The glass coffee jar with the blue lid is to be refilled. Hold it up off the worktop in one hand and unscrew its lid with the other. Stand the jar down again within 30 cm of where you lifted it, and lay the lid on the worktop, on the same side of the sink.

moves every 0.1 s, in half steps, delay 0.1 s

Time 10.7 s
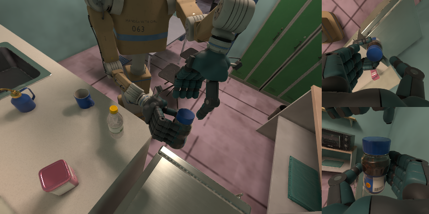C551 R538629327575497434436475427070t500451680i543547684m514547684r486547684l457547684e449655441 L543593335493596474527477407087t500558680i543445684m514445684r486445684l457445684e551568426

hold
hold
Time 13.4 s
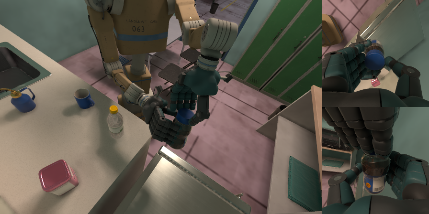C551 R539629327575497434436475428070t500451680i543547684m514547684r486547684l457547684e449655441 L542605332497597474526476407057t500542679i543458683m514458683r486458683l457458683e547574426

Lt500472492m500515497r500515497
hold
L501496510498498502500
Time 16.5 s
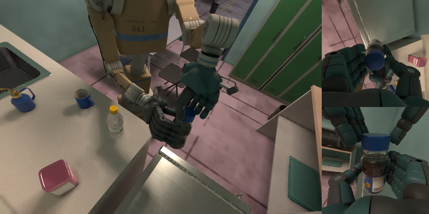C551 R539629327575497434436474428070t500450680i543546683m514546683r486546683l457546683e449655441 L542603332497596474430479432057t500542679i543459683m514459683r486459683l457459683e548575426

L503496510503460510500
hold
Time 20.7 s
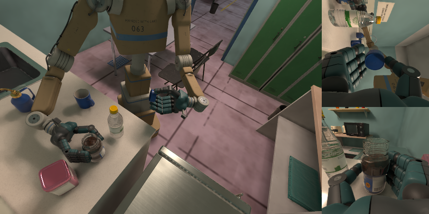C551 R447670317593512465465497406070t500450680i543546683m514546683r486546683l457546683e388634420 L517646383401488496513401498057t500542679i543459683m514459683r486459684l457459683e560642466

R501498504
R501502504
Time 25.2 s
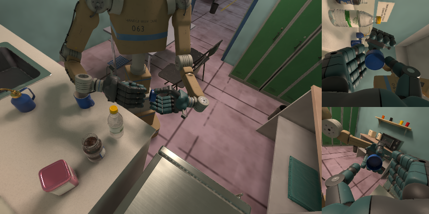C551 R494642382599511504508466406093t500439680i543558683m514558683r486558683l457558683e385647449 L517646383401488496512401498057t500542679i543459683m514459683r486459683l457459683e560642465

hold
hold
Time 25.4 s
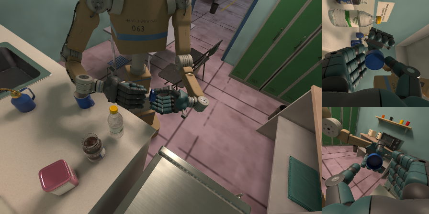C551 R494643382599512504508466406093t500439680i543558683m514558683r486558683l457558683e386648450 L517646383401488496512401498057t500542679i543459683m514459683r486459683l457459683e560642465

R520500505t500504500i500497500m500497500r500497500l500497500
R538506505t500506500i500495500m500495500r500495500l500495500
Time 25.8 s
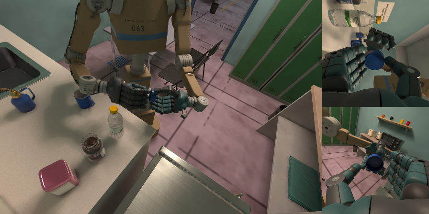C551 R499644382599512504508466406087t500442680i543555683m514555683r486555683l457555683e390650450 L517646383401488496512401498057t500542679i543459683m514459683r486459683l457459683e560642465

R537504507t500501500i500499500m500499500r500499500l500499500
R524500505t500507500i500497500m500497500r500497500l500497500
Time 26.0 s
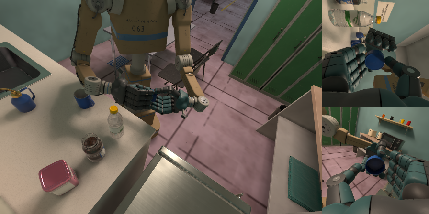C551 R505645383599512504508466406082t500445680i543552683m514552683r486552683l457552683e397654451 L517646383401488496513401498057t500542679i543459683m514459683r486459683l457459683e560642465

R512498504t500503500
Rt500505500
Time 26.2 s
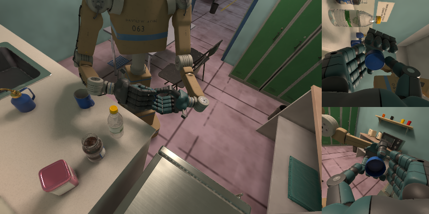C551 R507645383599512504508466406079t500446680i543552683m514552683r486552683l457552683e400655451 L517646383401488496512401498057t500542679i543459683m514459683r486459683l457459683e560642465

R500498502t500512499i500494500m500494500r500494500l500494500
Rt500500501i500499500m500499500r500499500l500499500
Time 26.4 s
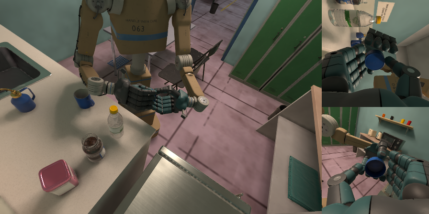C551 R507645383599512504508466406076t500448680i543550683m514550683r486550683l457550683e401655451 L517646383401488496512401498057t500542679i543459683m514459683r486459683l457459683e560642465

Rt500498500
Ri500501500m500501500r500501500l500501500
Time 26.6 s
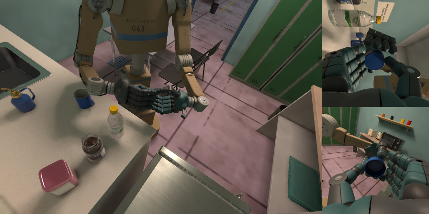C551 R507645383599512504508466406071t500452680i543548683m514548683r486548683l457548683e401655451 L517646383401488496512401498057t500542679i543459683m514459683r486459683l457459683e560642465

R501496504496500501500t500507500i500494500m500494500r500494500l500494500
R499496504492500501500t500512500i500488500m500488500r500488500l500488500
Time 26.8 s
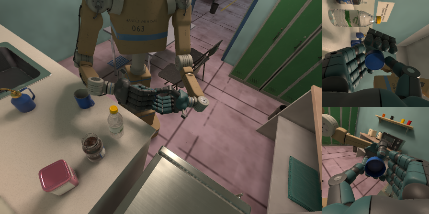C551 R507645383599512504508466406073t500449680i543549683m514549683r486549683l457549683e401655451 L517646383401488496512401498057t500542679i543459683m514459683r486459683l457459683e560642465

R499498504490500501500t500512500i500488500m500488500r500488500l500488500
R499498504488498500500t500501500i500501500m500501500r500501500l500501500
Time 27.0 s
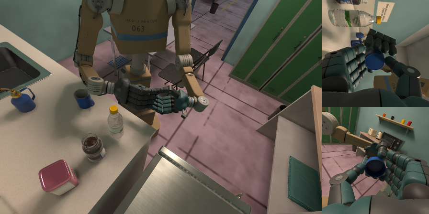C551 R506645383599513504508463408061t500455680i543542684m514542684r486542684l457542684e400655451 L517646383401488496512401498057t500542679i543459683m514459683r486459683l457459683e560642465

Rt500510498i500499499m500499499r500499499l500499499
R502496502496500499500t500521494i500494498m500494498r500494498l500494498
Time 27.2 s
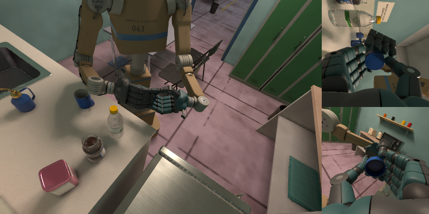C551 R506646383599513504509459409061t500455681i543542684m514542684r486542684l457542684e400655451 L517646383401488496512401499057t500542679i543459683m514459683r486459683l457459683e560642465

Rt500529492i500489498m500489498r500488498l500489498
R502496502i500489498
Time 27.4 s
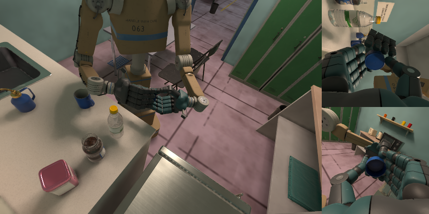C551 R506646383599513504509458409058t500458680i543542683m514541683r486542683l457541683e400655452 L517646383401488496513401499057t500542680i543459683m514459683r486459683l457459683e560642465

Rt500529492i500486498m500486498r500485498l500487498
Rt500528492
Rl500487498
Lt500486498i500507499m500508499r500507499l500507499
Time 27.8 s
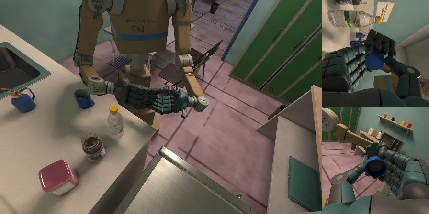C551 R507646383599513504509458409057t500458679i543541683m514541683r486541683l457541683e401655452 L517646383401487496513401499057t500542680i543459683m514459683r486459683l457459683e560642465

L501498506498500500500t500499500i500499500m500499500r500499500l500499500
Lt500501500
L501498506498500500500t500501500i500498500m500498500r500498500l500498500
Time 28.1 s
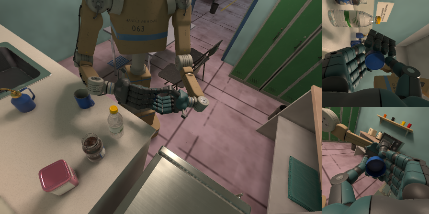C551 R507646383599512504509458409057t500458679i543541683m514541683r486541683l457541683e401655452 L517646383401487496513401499059t500543680i543459684m514459684r486458684l457459684e560642465

L499498504496500499500t500502500i500498500m500498500r500498500l500498500
L499498504492500499500t500502500i500497500m500497500r500497500l500497500
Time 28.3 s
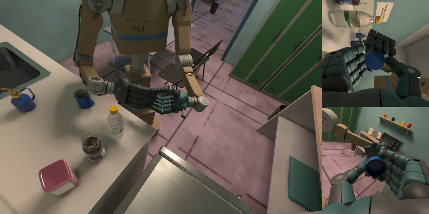C551 R506646383599512504509458410057t500458679i543541683m514541683r486541683l457541683e400655452 L517646383401487496513401500061t500544680i543457684m514457684r486457684l457457684e560642465

R496496503 L501500504490500499500t500507500i500495500m500495500r500494500l500495500
R483494504 L507500505488498498500t500508500i500496500m500496500r500496500l500496500
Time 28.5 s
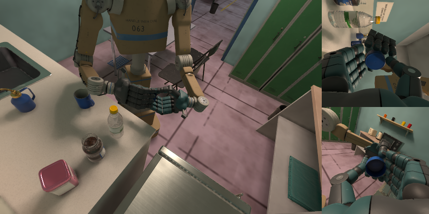C551 R506646383599513504509458410057t500458679i543541683m514541683r486541683l457541683e400655452 L517646383401487496513401502063t500545680i543456684m514456684r486456684l457456684e560642465

R468496510501498506500 L517496510488498498500t500508500
R455502522500494514500 L528492520t500504501
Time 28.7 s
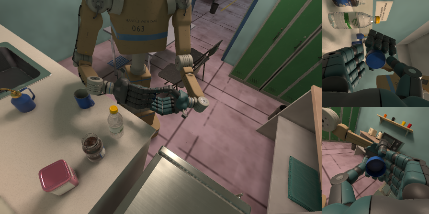C551 R505645383599513504509458410056t500458679i543541683m514541683r486541684l457541683e398654452 L518647383401488496512401506070t500549680i543453684m514453684r486453684l457453684e560641465

R444510531503490525500 L533490526t500501501
R433518538508486535500 L535490525t500499500
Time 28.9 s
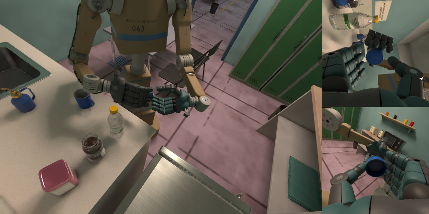C551 R500646385598518506513459410056t500458679i543541683m514541683r486541684l457541683e392651451 L520646385401488496511401509074t500552680i543453684m514453684r486453684l457453684e562642467

R423524533511484544500 L530490518
R413526519510482548500 L523492513
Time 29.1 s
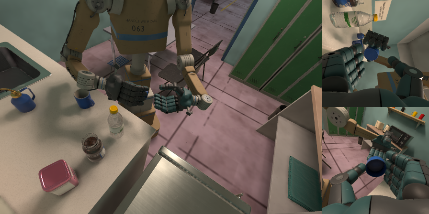C551 R493648389595530511522463410056t500458679i543541683m514541683r486541684l457541683e383646448 L524646387401488496511401509074t500552680i543453684m514453684r486453684l457453684e564643469

R407520502508482549500 L513496510t500499500
R405510490504482551500
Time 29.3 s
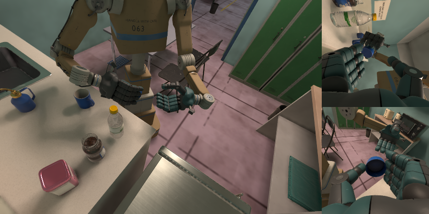C551 R483651391588545517533471410056t500458679i543541683m514541683r486541684l457541683e375638443 L526645388401488496511401509073t500552680i543453684m514453684r486453684l457453684e565643470

R402500477499482552500
R401492467494484550500 L501496504
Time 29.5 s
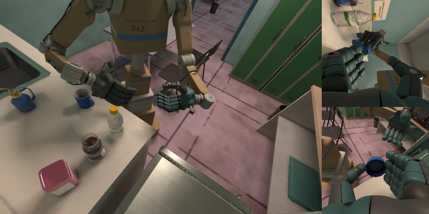C551 R472653389576560523543479412056t500458679i543541683m514541683r486541684l457541683e370630437 L527645389401488496511401509073t500552680i543453684m514453684r486453684l457453684e566643470

R403488457490486549500
R404486447486488547500
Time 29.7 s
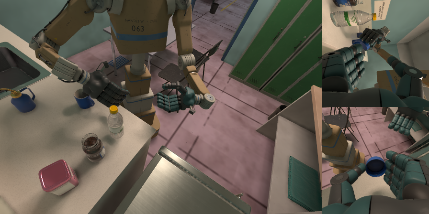C551 R462653385563573526551486415056t500458679i543541683m514541683r486541684l457541683e367622430 L527645389401488496512401509073t500551680i543453684m514453684r486453684l457453684e566643470

R409490438483492542500
R412498430481494540500
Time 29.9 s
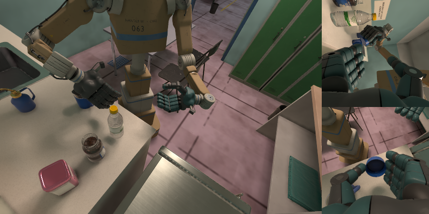C551 R451652379549584524557491418056t500458679i543541683m514541683r486541684l457541683e366616425 L527645389401488496512401509073t500551680i543453684m514453684r486453684l457453684e566643470

R423518428481496536500
R434540429482498534500
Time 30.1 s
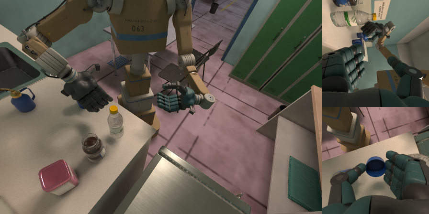C551 R442652371536591519559493420056t500458679i543541683m514541683r486541684l457541683e366613421 L527645389401488496512401509073t500551680i543453684m514453684r486452684l457453684e566643470

R451562439482502530500
R467574456485502524500
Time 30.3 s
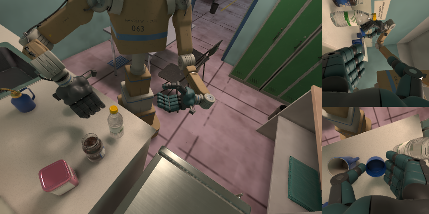C551 R434657363525596513561495421056t500458679i543541683m514541683r486541684l457541683e369615419 L527645389401488496511401509073t500551680i543453684m514453684r486453684l457453684e566643470

R481574471487504521500
R490568485489504521500
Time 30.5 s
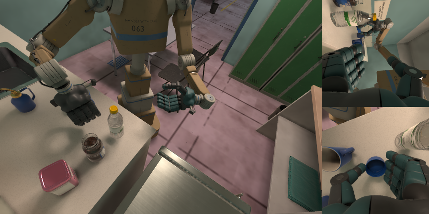C551 R430665357516598508560496420056t500458679i543541683m514541683r486541684l457541683e374621419 L527645388401488496511401509073t500551680i543453684m514453684r486453684l457452684e566643470

R495560493491504521500
R498548498492504519500
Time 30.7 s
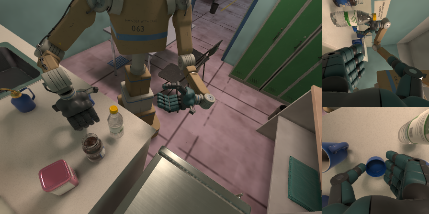C551 R428672355509599504559498419056t500458679i543541683m514541683r486541684l457541683e379628421 L527645389401488496511401509073t500551680i543453684m514452684r486452684l457452684e566643470

R500530500494504513500
R502512502
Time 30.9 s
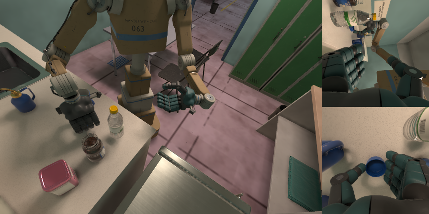C551 R427678354503600501558500418056t500458679i543541683m514541683r486541684l457541683e383633422 L527645389401488496512401509073t500551680i543452684m514452684r486452684l457452684e566643470

hold
hold
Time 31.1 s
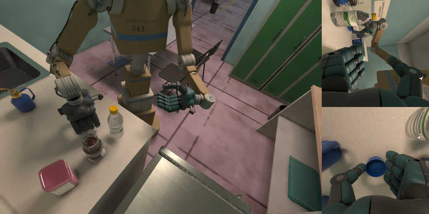C551 R427680354500600501557500418056t500458679i543541683m514541683r486541684l457541683e385635423 L527645389401488496512401509073t500551680i543453684m514452684r486453684l457452684e566643470

hold
hold
hold
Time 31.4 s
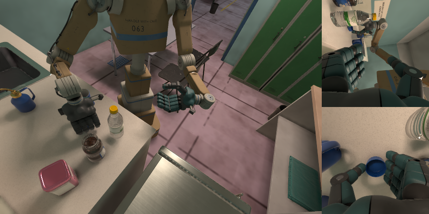C551 R428680354500600500557500418056t500458679i543541683m514541683r486541684l457541683e385635423 L527645389401488496512401509073t500551680i543452684m514453684r486453684l457452684e566643470

L504496501
hold
hold
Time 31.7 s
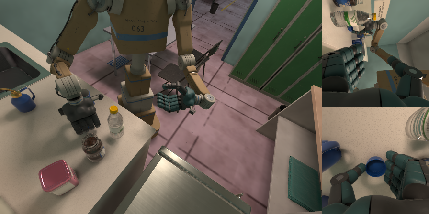C551 R428680354500600500557500418056t500458679i543541683m514541683r486541684l457541683e385635423 L527645388401488496512401509073t500551680i543453684m514453684r486453684l457453684e566643470

hold
R499498504
R499502504
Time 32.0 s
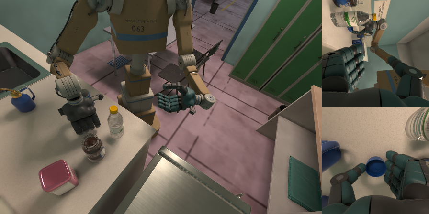C551 R428680354500600500557500418056t500458679i543541683m514541683r486541684l457541683e385635423 L527645388401488496512401509073t500551680i543452684m514453684r486453684l457452684e566643470

R502506502
R502508502
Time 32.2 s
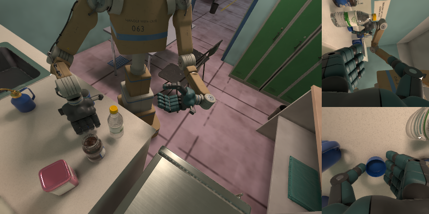C551 R427681354500600500557500418056t500458679i543541683m514541683r486541684l457541683e385635423 L527645388401488496512401509073t500551680i543452684m514452684r486452684l457453684e566643470

R501508504
R499508504
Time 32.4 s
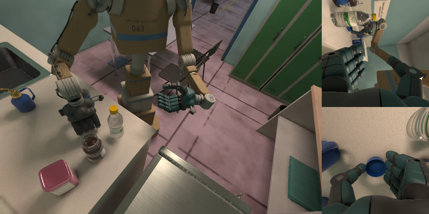C551 R428682354500600500557500418056t500458679i543541683m514541683r486541684l457541683e386636424 L527645388401488496512401509073t500551680i543453684m514453684r486452684l457452684e566643470

R500508502
R501496504
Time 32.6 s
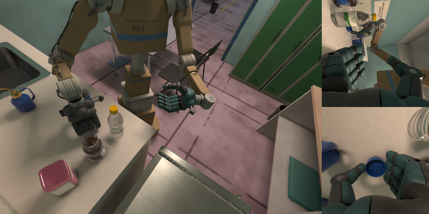C551 R428683354500600500557500418056t500458679i543541683m514541683r486541683l457541683e386636424 L527645388401488496512401509073t500551680i543453684m514452684r486453684l457453684e566643470

hold
R500496502
